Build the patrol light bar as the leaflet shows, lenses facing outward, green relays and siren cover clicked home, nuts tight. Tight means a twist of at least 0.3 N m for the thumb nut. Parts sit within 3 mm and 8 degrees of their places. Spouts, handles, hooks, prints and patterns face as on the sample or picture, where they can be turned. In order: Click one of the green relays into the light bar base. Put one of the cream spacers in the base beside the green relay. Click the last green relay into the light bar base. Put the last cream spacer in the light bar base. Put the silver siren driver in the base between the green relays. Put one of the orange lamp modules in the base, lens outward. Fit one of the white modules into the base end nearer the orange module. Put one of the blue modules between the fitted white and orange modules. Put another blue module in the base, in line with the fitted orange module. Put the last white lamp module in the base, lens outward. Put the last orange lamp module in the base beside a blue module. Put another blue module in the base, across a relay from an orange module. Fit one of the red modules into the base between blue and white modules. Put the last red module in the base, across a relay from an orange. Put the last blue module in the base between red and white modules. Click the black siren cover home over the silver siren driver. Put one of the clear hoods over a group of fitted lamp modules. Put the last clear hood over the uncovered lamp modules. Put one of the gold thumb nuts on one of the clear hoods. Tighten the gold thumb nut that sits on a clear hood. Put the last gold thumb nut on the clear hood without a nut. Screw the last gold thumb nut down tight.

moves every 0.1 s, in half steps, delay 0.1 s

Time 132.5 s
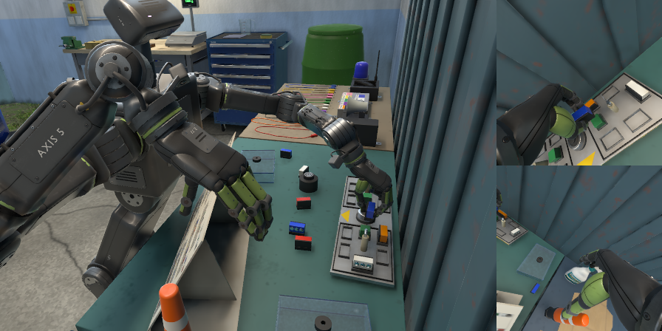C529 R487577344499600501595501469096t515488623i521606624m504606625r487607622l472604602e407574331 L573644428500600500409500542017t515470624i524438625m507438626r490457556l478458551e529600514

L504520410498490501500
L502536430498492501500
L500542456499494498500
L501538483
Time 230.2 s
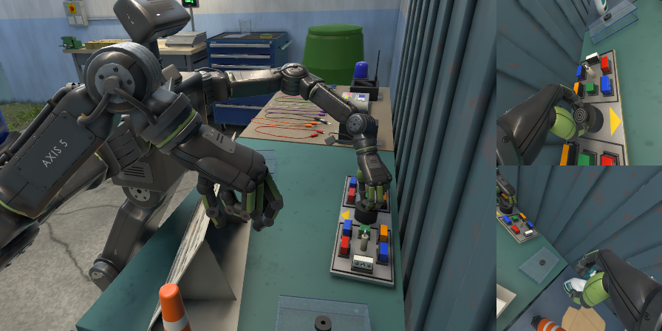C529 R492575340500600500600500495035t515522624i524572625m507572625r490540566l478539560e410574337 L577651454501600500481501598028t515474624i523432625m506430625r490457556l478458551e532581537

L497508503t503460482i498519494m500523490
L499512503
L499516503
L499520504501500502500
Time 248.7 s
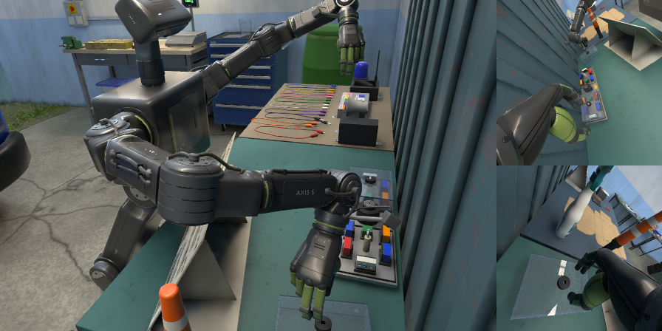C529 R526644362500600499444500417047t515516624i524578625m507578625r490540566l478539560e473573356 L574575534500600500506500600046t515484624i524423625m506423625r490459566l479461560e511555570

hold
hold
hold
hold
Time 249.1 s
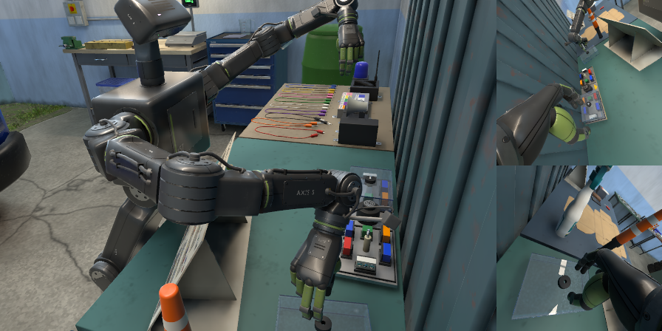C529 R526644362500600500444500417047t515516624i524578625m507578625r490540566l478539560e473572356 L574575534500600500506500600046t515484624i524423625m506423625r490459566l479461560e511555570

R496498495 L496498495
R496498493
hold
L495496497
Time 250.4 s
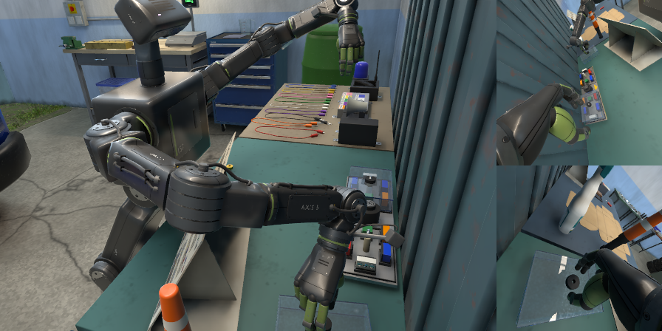C529 R528653360500600500442500418047t515516624i524578625m507578625r490540566l478539560e475578357 L574575534500600500506500600046t515484624i524423625m506423625r490459566l479461560e511555570

R497516499
R497506499
hold
Rm500500501
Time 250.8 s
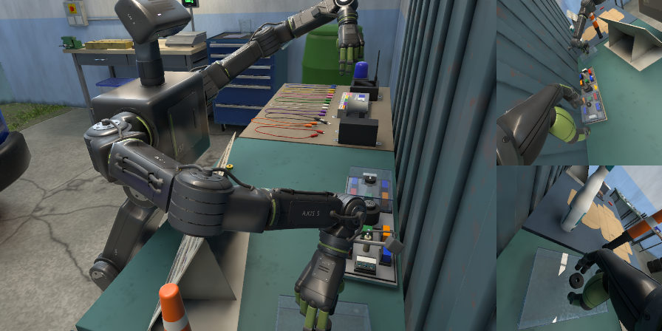C529 R528655360500600500442500418047t515516624i524578625m506578625r490540566l478539560e476580358 L574575534500600500506500600046t515484624i524423625m506423625r490459566l479461560e511555570

Ri500501501
Rt501501501i500500501
Rt500512500i500488500m500488500
Rt500512500i500487500m500488500
Rt500512500i500488500m500488500
Rt501507499i499497499m500498499r500500499l501500499
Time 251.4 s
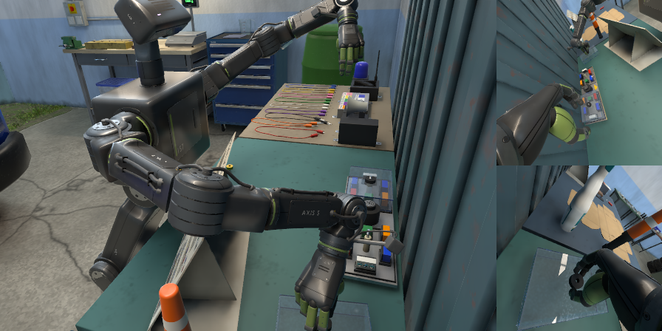C529 R528655360500600500442500418028t515525625i524567626m507568626r490540566l478539560e476579358 L574575534500600500506500600046t515484624i524423625m506423625r490459566l479461560e511555570

Rt501514496i499496498m500496497r500500497l501500497
Rt502520493i498493497m499493496
Rt502518494r500500497l501500497
Rt502520494i499488497m499488496r500500497l501501497
Ri499488497
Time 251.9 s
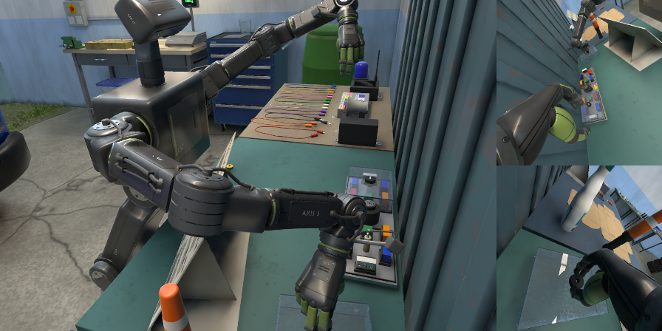C529 R528655360500600500442500418025t515528624i523567625m506568625r490540563l479539556e476580358 L574575534500600500506500600046t515484624i524423625m506423625r490459566l479461560e511555570

Rr500500497l500500498
Rr500500497l500500498
L497498499
hold
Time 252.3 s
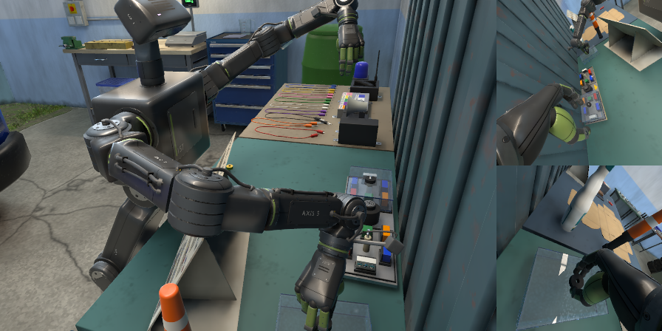C529 R528655360500600500442500418024t515527624i524566625m505568625r490540559l479540553e476580358 L574575534500600500506500600046t515484624i524423625m506423625r490459566l479461560e511555570

Rm500490497r500501498l500501499
hold
R496490501
R499474503500498500500r500501499l500501499
R505450509500490500500
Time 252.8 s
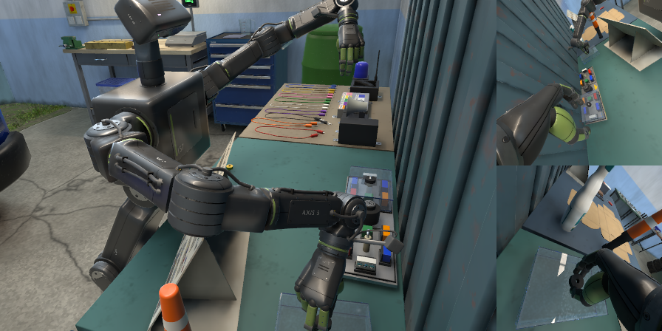C529 R528653360500600500443500418024t515527624i524566625m505568625r490541557l478541552e476579358 L574575534500600500506500600046t515484624i524423625m506423625r490459566l479461560e511555570

R511430522500482500500e504460507
R524424541500472500500t501521493r499501499e514456518
R536432558500462500500e521464527
R544448570500452500500e526470534
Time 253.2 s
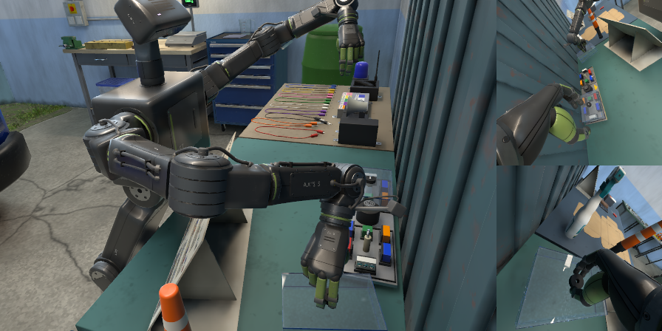C529 R534639369500600500461500408024t515527624i524566625m505568625r490542556l478542551e478570360 L574574534500600500506500600046t515484624i524423625m506423625r490459566l479461560e511555570

R548462575500448500500e530476539
R548472577500446500500e530482541
R549478579500446500500e528484541
R549482579500446500500
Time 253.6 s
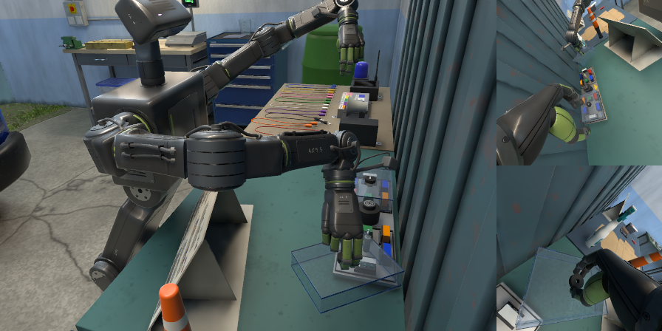C529 R545633386499600500501500400024t515528624i524566625m505568625r490542556l478542551e484565369 L574575534500600500506500600046t515484624i524423625m506423625r490459566l479461560e511555570

R551482578499444498500
R551484580501444497500
R550488581502446499500t501520494r500501500
R549500579500446500500e522502541
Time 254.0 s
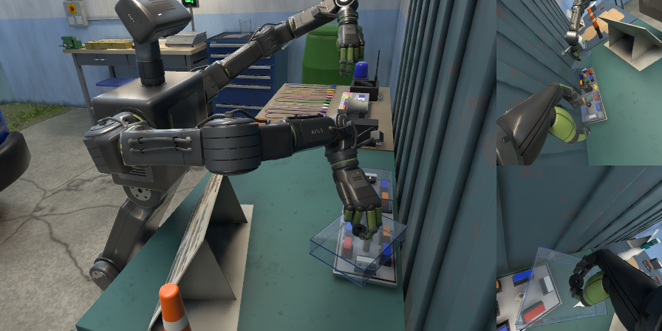C529 R557630404499600500543501410024t515528624i524566625m505568625r490542556l478542551e489565378 L574575534500600500506500600046t515484624i524423625m506423625r490459566l479461560e511555570

R548514577499446498500e522508541
R540528563499456498500e519522534
R526542542502470499500e517528526
R514544523502482499500e512528517
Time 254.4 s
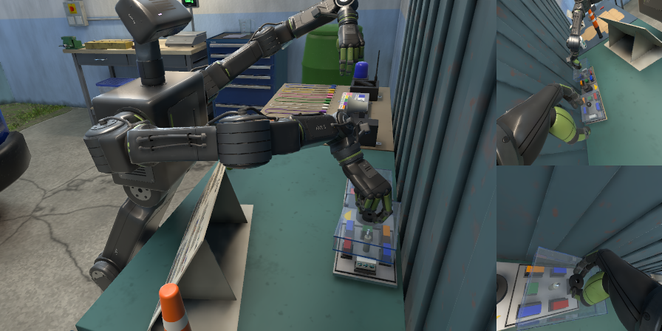C529 R567636418499600500570501429024t514527624i524566625m505568625r490543556l478542551e494568385 L574575534500600500506500600046t515484624i524423625m506423625r490459566l479461560e511555570

R504534507
R498518501499498498500
R496504499
hold
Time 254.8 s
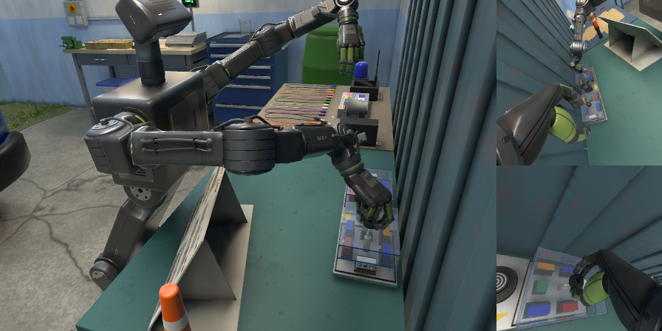C529 R568642420500600500573500432024t514527624i524566625m505568625r490543556l478542551e495571386 L574575534500600500506500600046t515484624i524423625m506423625r490459566l479461560e511555570

R497496497502500499500
hold
hold
R497500499
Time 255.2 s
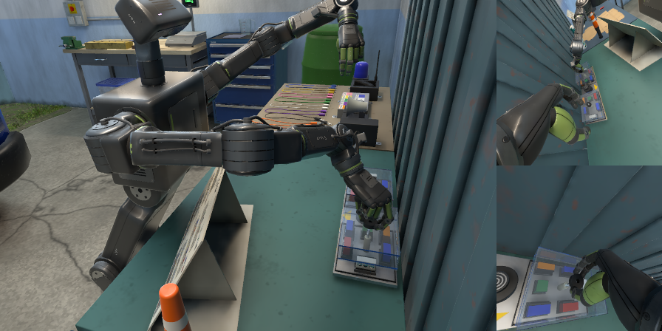C529 R568642420500600501573501432024t514527624i524566625m505568625r490543556l478542551e494571386 L574575534500600500506500600046t515484624i524423625m506423625r490459566l479461560e511555570

R498504501500498500500
R498506501
R498506501501498502500
R496508501
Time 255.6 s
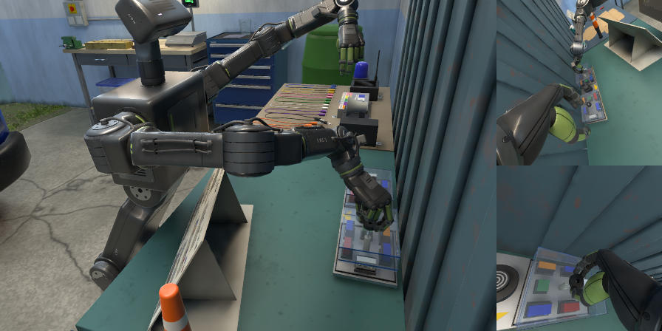C529 R568643420499600501574501433024t514527624i524566625m505568625r490543556l478542551e495572386 L574575534500600500506500600046t515484624i524423625m506423625r490459566l479461560e511555570

R496508501
R497506499
R497504499
R497506499
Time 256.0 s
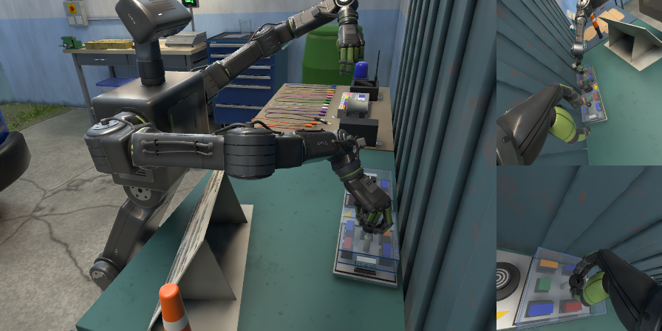C529 R568646420499600501574501433024t514527624i524566625m505568625r490543556l478542551e495574386 L574575534500600500506500600046t515484624i524423625m506423625r490459566l479461560e511555570

R497508499
R497508497
R497506497t500520494m501489496
R497506497
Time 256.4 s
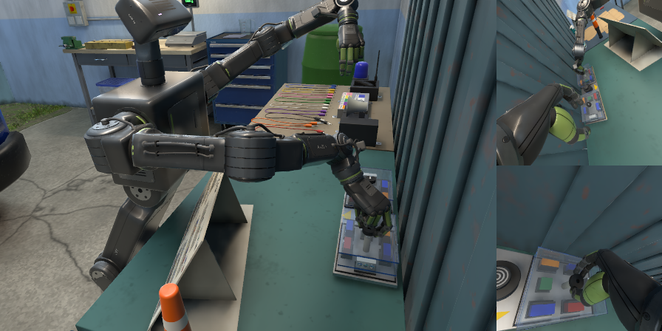C529 R568648420499600501574502433024t514527624i524566625m506568625r490543556l478542551e495575387 L574575534500600500506500600046t515484624i524423625m506423625r490459566l479461560e511555570

R496506499
R496506499
R497506499
R497510499
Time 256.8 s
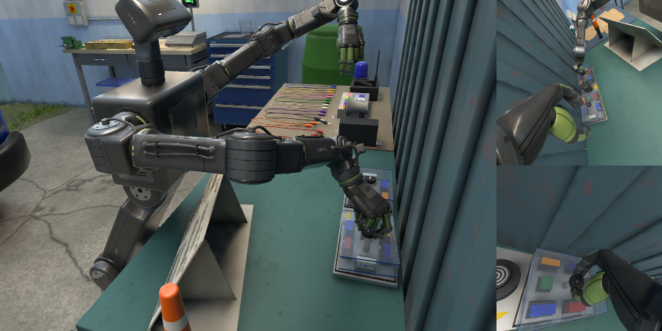C529 R568650420499600501574501433024t513527624i524565625m507568625r490543556l478542551e495576387 L574575534500600500506500600046t515484624i524423625m506423625r490459566l479461560e511555570

R497492499
Rt503521494i498491498
hold
hold
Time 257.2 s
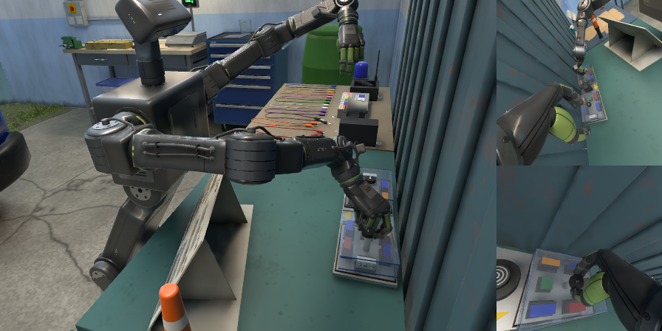C529 R568649420499600501574502433025t514527624i524566625m507568625r490543556l478542551e495576387 L574575534500600500506500600046t515484624i524423625m506423625r490459566l479461560e511555570

hold
hold
R497494499
R497492499
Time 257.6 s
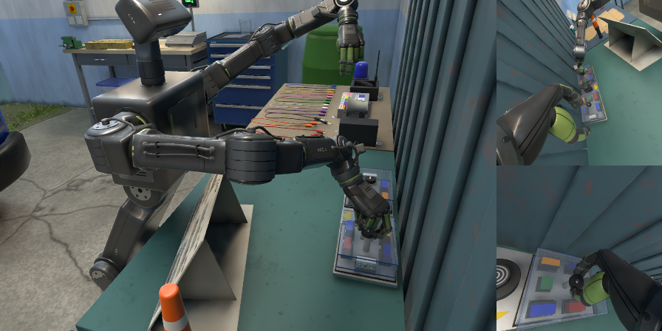C529 R568649420499600501574501433025t514527624i524566625m507568625r490543556l478542551e495576387 L574575534500600500506500600046t515484624i524423625m506423625r490459566l479461560e511555570

hold
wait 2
R497498499
R499502498
R499506498
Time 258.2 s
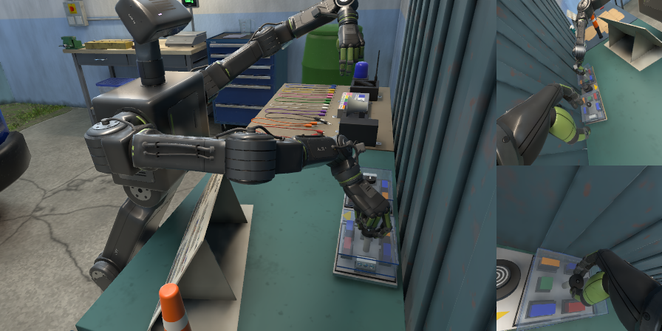C529 R568649420499600501574501433025t514527624i524566625m507568625r490543556l478542551e495576387 L574575534500600500506500600046t515484624i524423625m506423625r490459566l479461560e511555570

R497506499
R497506499
R497506499
R497504497
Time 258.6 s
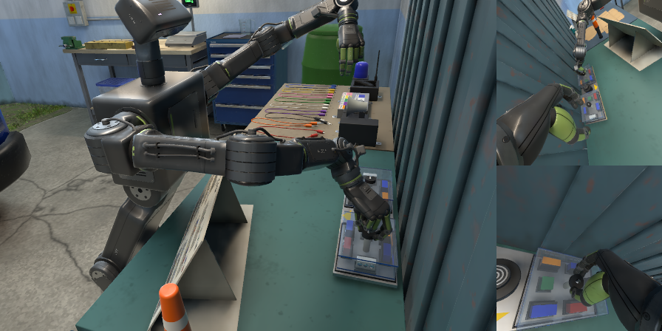C529 R568651420499600501574501433025t514527624i523565625m507567625r490543556l478542551e495577387 L574575534500600500506500600046t515484624i524423625m506423625r490459566l479461560e511555570

hold
R497496499
hold
hold
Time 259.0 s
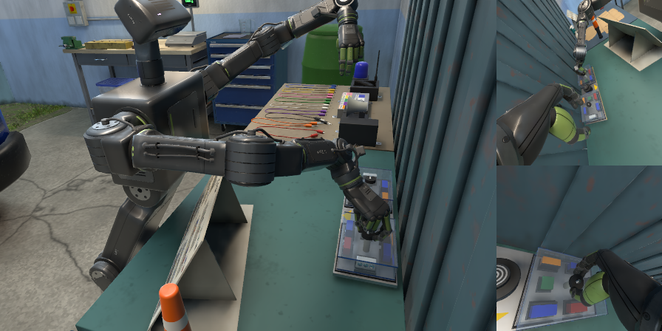C529 R568651420499600501574501433025t514527624i523565625m507567625r490543556l478542551e495577387 L574575534500600500506500600046t515484624i524423625m506423625r490459566l479461560e511555570

hold
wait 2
Rt501511497i499496499m499495498
R497494497t499500500i500499500m500499500
R497492499t500498500i500502500m500502500
